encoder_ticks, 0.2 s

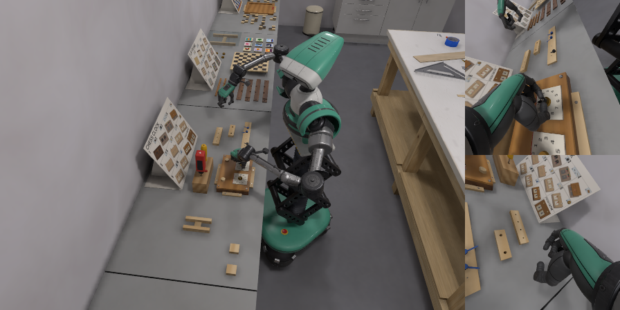R joints 91 101 -86 135 83 -53 11, 390 -299 995, 1 -1 -100, 90 43 0, 16, tips 17 25 107, 17 69 108, 6 43 74, -10 41 66, -22 39 60. L joints 52 65 -57 122 95 -58 -41, 382 117 913, 3 -7 -100, -9 99 -7, 2, tips 18 -34 106, 19 -58 108, 6 -44 69, -10 -41 61, -21 -40 55. Torso joints 269. Base. Camera 661 1355 2155, -14 -72 -68, -98 18 1
3087,3198,1072,3583,2995,1445,2172,16,17,25,107,17,69,108,6,43,74,-10,41,66,-22,39,60,2634,2784,1396,3431,3133,1389,1585,2,18,-34,106,19,-58,108,6,-44,69,-10,-41,61,-21,-40,55,269,0,0,2048

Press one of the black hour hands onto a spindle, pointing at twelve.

3087,3197,1072,3582,2994,1445,2172,16,17,25,107,17,69,108,7,44,73,-10,40,65,-21,39,60,2634,2784,1396,3430,3133,1389,1584,0,19,-35,106,19,-56,107,6,-44,69,-10,-41,62,-21,-40,56,269,0,0,2048
